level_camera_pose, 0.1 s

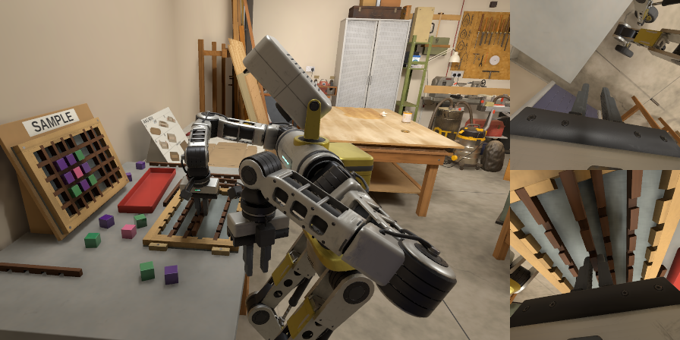R -152 482 907, 2 97 26, -100 0 8, 11. L 17 405 531, 0 100 1, 93 0 37, 23. Base. Camera 536, 1 35 94, 100 -3 0
R462620477502597526400500508011 L504601383500600501593500537023 B500500500

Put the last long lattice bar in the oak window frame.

R462623477502597526400500508000
